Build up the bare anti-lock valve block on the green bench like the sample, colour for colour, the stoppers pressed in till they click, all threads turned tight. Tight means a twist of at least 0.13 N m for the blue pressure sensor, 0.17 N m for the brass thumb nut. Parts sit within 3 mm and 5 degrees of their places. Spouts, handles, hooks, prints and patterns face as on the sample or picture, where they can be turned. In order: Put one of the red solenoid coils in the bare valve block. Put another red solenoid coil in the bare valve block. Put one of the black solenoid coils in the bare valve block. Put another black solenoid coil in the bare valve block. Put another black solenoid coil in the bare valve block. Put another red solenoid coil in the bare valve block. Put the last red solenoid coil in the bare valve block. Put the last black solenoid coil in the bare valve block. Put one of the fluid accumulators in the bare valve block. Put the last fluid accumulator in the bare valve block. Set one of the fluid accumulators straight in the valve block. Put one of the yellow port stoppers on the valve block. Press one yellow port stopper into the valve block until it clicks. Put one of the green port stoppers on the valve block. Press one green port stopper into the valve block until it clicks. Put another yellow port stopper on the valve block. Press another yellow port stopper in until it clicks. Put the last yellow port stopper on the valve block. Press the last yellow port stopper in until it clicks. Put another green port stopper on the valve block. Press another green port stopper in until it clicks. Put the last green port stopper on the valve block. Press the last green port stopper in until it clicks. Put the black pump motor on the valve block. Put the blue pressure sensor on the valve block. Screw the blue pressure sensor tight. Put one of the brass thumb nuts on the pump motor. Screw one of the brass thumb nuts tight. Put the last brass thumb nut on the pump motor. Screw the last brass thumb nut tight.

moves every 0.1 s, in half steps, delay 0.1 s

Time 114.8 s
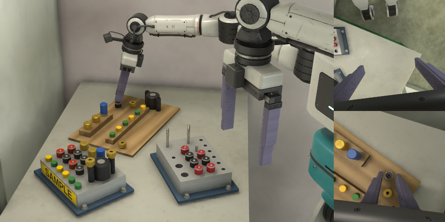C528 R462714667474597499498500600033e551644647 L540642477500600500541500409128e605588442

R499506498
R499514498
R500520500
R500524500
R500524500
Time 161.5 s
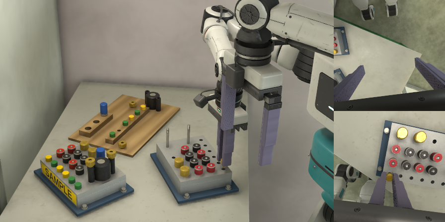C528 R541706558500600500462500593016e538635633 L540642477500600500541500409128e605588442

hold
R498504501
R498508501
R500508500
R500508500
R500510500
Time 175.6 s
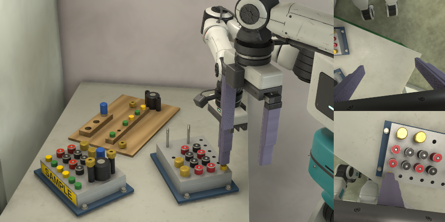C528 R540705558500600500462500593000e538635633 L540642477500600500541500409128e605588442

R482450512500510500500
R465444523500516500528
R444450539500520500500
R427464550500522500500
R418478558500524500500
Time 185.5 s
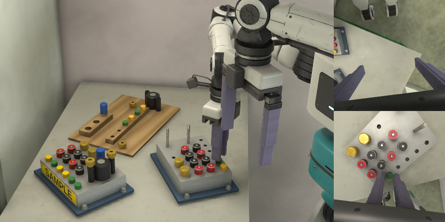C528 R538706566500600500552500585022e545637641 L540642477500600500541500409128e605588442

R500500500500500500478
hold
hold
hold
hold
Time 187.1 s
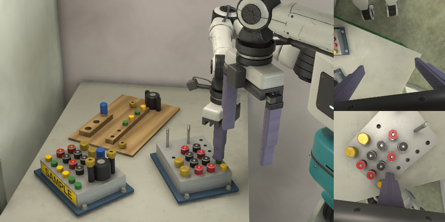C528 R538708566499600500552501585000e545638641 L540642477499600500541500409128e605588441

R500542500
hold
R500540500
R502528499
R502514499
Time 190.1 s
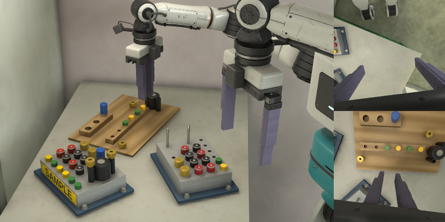C528 R483692629501600499552501585028e554640648 L539642477500600500541500409128e605588441

R447564558
R461572541
R478572523
R490558510
R495540503
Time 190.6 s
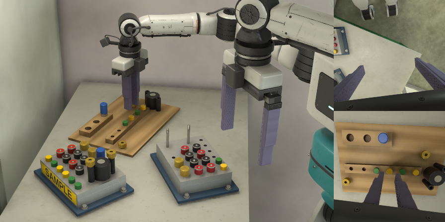C528 R474710639501600499552500585028e549641645 L539642477500600500541500409128e605588441

R498522501
hold
hold
hold
R499508498
R501516497
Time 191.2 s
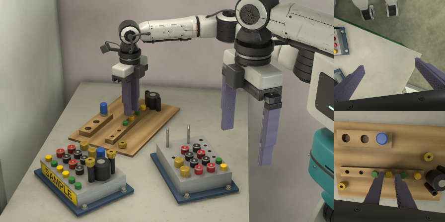C528 R474713639500600500552500585028e549642645 L540642477500600500541500409128e605588441

R501518497
R500516500
R500514500
R500514500
hold
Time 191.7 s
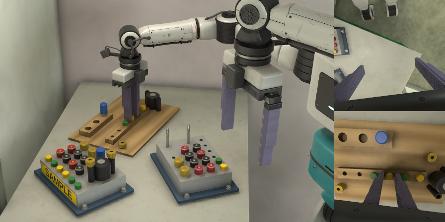C528 R474717638500600500552500585028e549643645 L539642477500600500541500409128e605588441

R500502500
R500500500501500502480
hold
hold
hold
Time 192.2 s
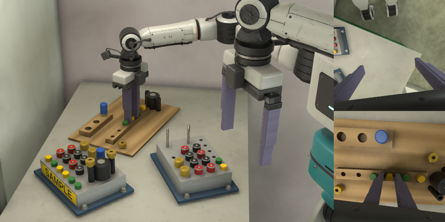C528 R474718638499600500552500585028e549643645 L540642477500600500541500409128e605588441

hold
hold
hold
hold
R500482500
R500460500
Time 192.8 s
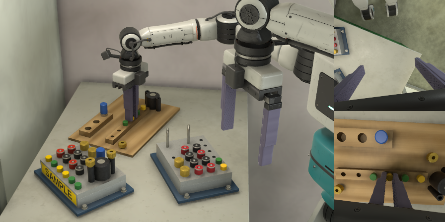C528 R474716638499600500552500585016e549643645 L539642477500600500541500409128e605588441

R503438496
R509424491
R519412481
R532410467
R546422450
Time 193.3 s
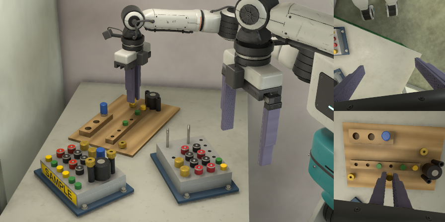C528 R478695634499600500552500585016e552640647 L539642477500600500541500409128e605588441

R559442437
R568466427
R572484423498502496500
R575494419
R576500418498500496500
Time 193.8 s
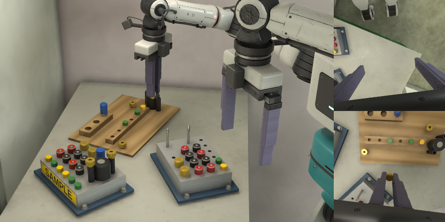C528 R496686615499600501553500585016e559641651 L539642477500600500541500409128e605588442

R575502416
R575504416
R575504416
R576504418
R576508418e485486490 Le498500501
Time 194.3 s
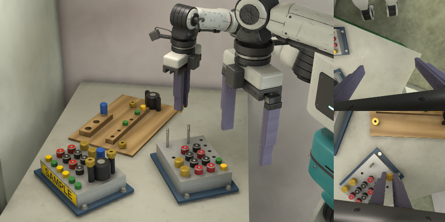C528 R516686593499600501553500585016e559641651 L540642477500600500541500409128e605588442

R575516416
R571532421
R565552431
R548564449
R529568469
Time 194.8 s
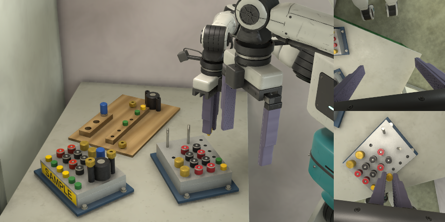C528 R533696575499600501553500585016e552638647 L540642477500600500541500409128e605588441

R516558483
R505542493
R502522499
hold
R500500500
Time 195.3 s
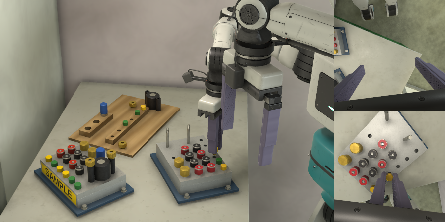C528 R535706573500600500553500585016e551640646 L540642477500600500541500409128e605588441

hold
hold
R500504500
R500508500
R500510500
R500510500
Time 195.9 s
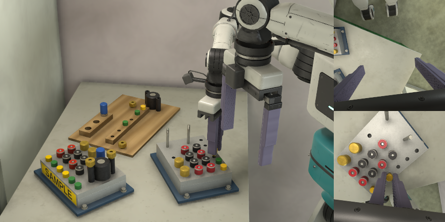C528 R535707573500600500553500585016e551640646 L539642477500600500541500409128e605588441

R500510500
R500510500
R500510500
R500510500
R500510500
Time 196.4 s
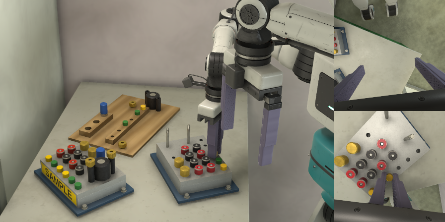C528 R535710573500600500553500585016e551641646 L539642477500600500541500409128e605588441

R500510500
hold
hold
R500504500500500500510
R500500500500500500505
hold
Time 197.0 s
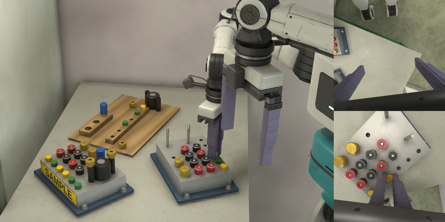C528 R535710573500600500553500585016e551641646 L540642477500600500541500409128e605588441

hold
hold
hold
hold
R500484500
R500472500
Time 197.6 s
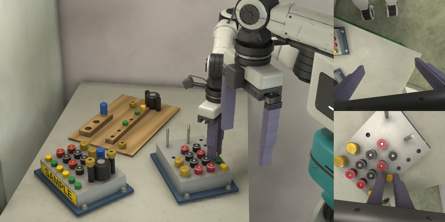C528 R535709573500600500553500585021e551641646 L539642477500600500541500409128e605588441

R500478500
hold
hold
R500500500500500500479
hold
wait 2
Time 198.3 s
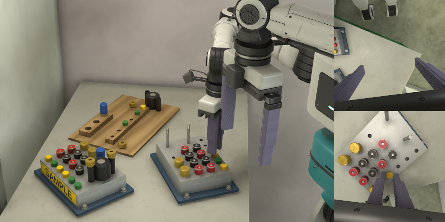C528 R535706573499600500553500585021e551640646 L540642477500600500541500409128e605588441

hold
hold
R500502500
R500506500
R500510500
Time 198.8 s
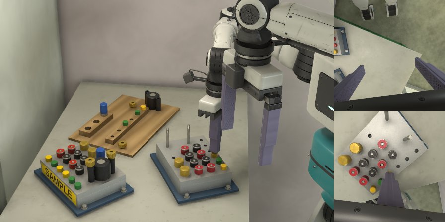C528 R535706573499600500553500585000e551641646 L540642477500600500541500409128e605588441

R500514500
R498514501
R500516500
R500520500
R500526500
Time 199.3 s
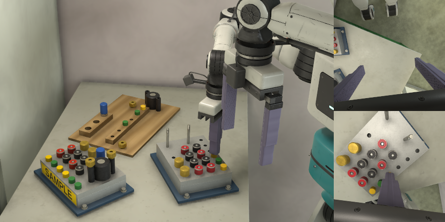C528 R535708573499600500553501585000e551641646 L540642477499600500541500409128e605588441

R500532500
R498538501
R498542501e499504498
R498542501
R498540501
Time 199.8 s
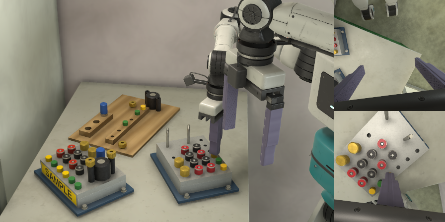C528 R535708573498600500553501585000e551640646 L540642477499600500540500409128e605588441

R498528501
R498514501
R498500501
R500488500
R500486500
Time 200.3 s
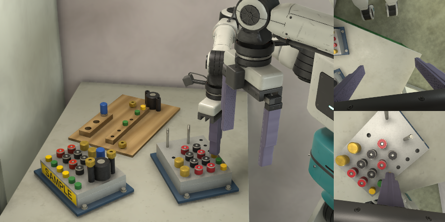C528 R535708573500600500553500585000e551640646 L539642477500600500541500409128e605588441

R499492498500500500500
hold
R500500500
R501498502
R499482503
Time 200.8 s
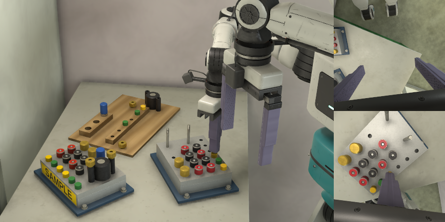C528 R535706573500600500553500585000e551640646 L539642477500600500541500409128e605588441

R496464505
R487450518
R477444537500500500528
R462450561
R451464578
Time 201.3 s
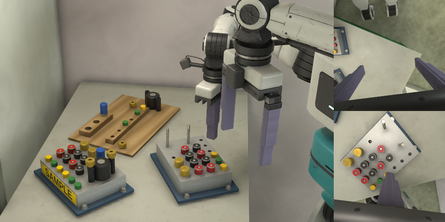C528 R531694579500600500553500585000e557640650 L540642477500600500541500409128e605588441

R445480588
R443490592
R443498592
R443500592e524516510
R443502592e516514505
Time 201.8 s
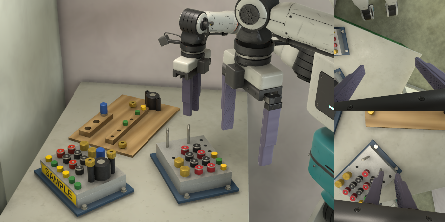C528 R516690603500600499553500585028e567645655 L540642477500600500541500409128e605588441

R441502593e508508502
R441502593e502502499
R443502592
R440502591
R440504591
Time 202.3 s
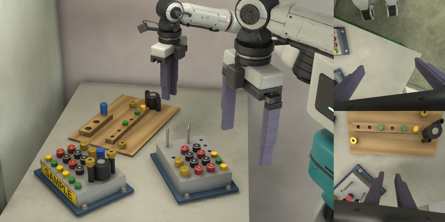C528 R501690628501600499553500585028e566645655 L540642477500600500541500409128e605589442

R442512590
R443524588
R445544579
R453564568e474492485
R468574547e483496489
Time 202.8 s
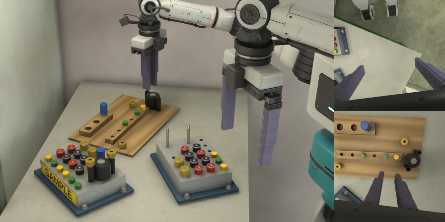C528 R486697651501600499553501585028e559643652 L540642477500600500541500409128e605588442

R481572528e493500495
R490560512e497504499
R495542503e500504500
R498522501e501502502
hold
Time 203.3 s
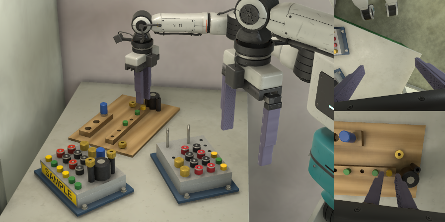C528 R483712656500600500553500585028e558644651 L539642477500600500541500409128e605588441

hold
hold
R499508498
R499514498
R499516498
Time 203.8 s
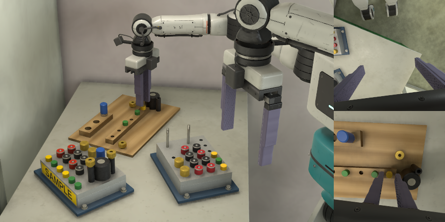C528 R483714656500600500553500585028e558644651 L540642477500600500541500409128e605588441

R499516498
R500516500
R501514502
R500508500
hold
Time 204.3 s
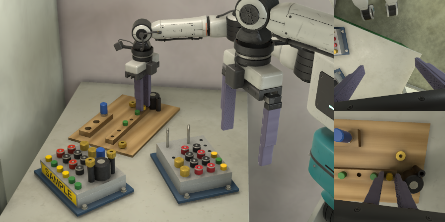C528 R483718656500600500553500585028e558644651 L539642477500600500541500409128e605588441

hold
R498500501500500500480
hold
hold
hold
hold
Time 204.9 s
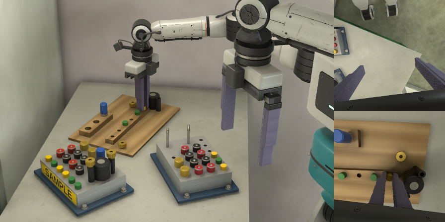C528 R483718656500600500553500585015e557644651 L540642477500600500541500409128e605588441

hold
R502484499
R502464499
R503442496
R508426489
R517418473
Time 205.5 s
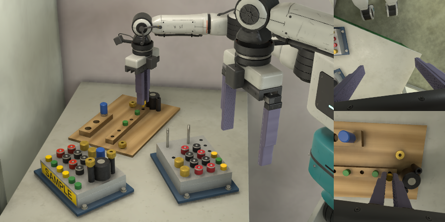C528 R483708655500600500553500585015e559643651 L539642477500600500541500409128e605588441

R529420457
R541434437
R550454423
R557474415
R559490412
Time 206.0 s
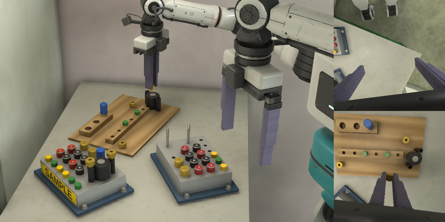C528 R493691640499600501553500585015e566644655 L540642477500600500541500409128e605588441

R558498410
R558502410
R560502409
R559502407
R559502407
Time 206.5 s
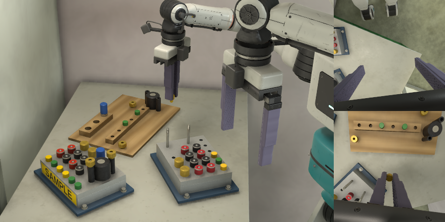C528 R509690616499600501553500585015e569644656 L540642477500600500541500409128e605588441

R559504407
R559506407
R560510409
R557522411
R553534417
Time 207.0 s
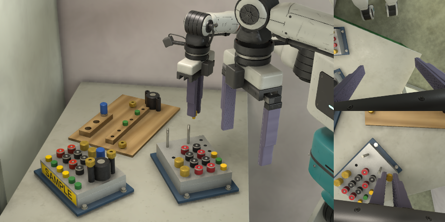C528 R525691592499600501553500585015e562643653 L540642477500600500541500409128e605588441

R541548437
R527558461
R513552482
R503538494
R499520498
